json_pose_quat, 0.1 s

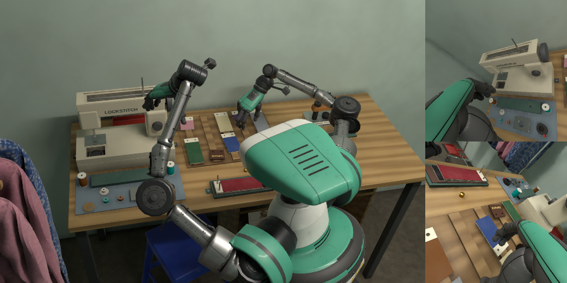R 530 -409 856, 3 2 -100, 16 99 2, 63, tips 15 8 125, 24 86 125, 7 86 125, -10 40 66, -22 39 60. L 549 26 1156, 0 0 -100, -100 0 0, 96, tips 15 12 123, 21 -106 124, 4 -106 125, -13 -107 122, -28 -104 102. Base. Camera -183 771 1986, 45 -59 -67, -78 -63 4
{"right": {"position": [0.530, -0.409, 0.856], "rotation": [0.013, 0.078, 0.997, 0.009], "gripper": 0.063, "thumb": [0.015, 0.008, 0.125], "index": [0.024, 0.086, 0.125], "middle": [0.007, 0.086, 0.125], "ring": [-0.010, 0.040, 0.066], "little": [-0.022, 0.039, 0.060]}, "left": {"position": [0.549, 0.026, 1.156], "rotation": [0.000, 0.707, -0.707, 0.001], "gripper": 0.096, "thumb": [0.015, 0.012, 0.123], "index": [0.021, -0.106, 0.124], "middle": [0.004, -0.106, 0.125], "ring": [-0.013, -0.107, 0.122], "little": [-0.028, -0.104, 0.102]}, "base": [0.000, 0.000, 0.000]}

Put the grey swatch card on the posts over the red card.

{"right": {"position": [0.542, -0.439, 0.853], "rotation": [0.017, 0.132, 0.991, 0.007], "index": [0.023, 0.086, 0.125], "middle": [0.006, 0.086, 0.125], "ring": [-0.010, 0.041, 0.066], "little": [-0.021, 0.039, 0.060]}}
